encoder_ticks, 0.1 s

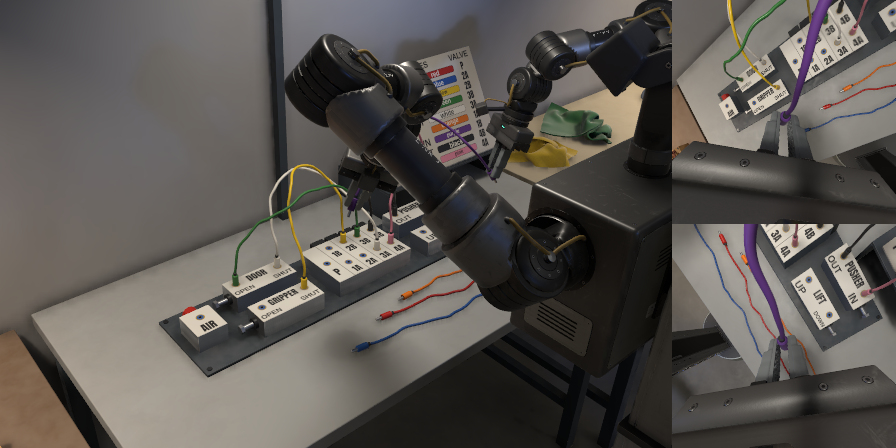R joints 120 41 -114 117 -59 17 -81, 496 -212 244, 10 27 -96, 94 -34 0, 12. L joints 134 25 -117 126 -68 4 -40, 508 198 305, 41 6 -91, -65 -68 -34, 12. Torso joints 727. Base. Camera -410 987 1002, 66 -53 -53, -63 -78 0
3418,2517,746,3384,1380,2236,1125,12,3567,2331,716,3478,1269,2095,1598,12,727,0,0,2048

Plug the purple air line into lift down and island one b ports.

3361,2587,740,3345,1447,2207,1027,0,3480,2311,707,3454,1310,1961,1691,0,728,0,0,2048
